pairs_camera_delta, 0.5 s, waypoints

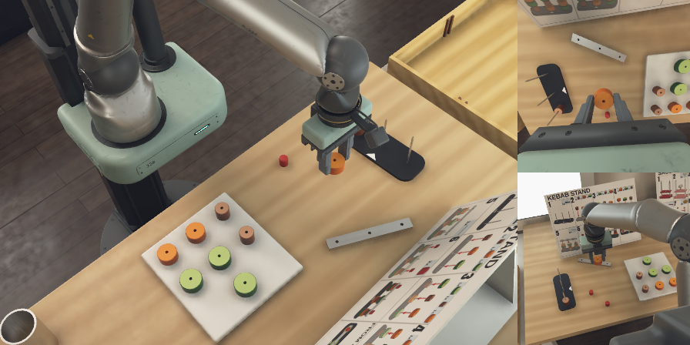R 129 -22 1011, 6 58 81, -76 56 -34, 35. Camera 1781, -7 -58 -81

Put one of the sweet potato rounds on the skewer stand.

position x=+106 y=-117 z=+48 rotation rx=+0.1 ry=+0.2 rz=-0.1 grip=-3
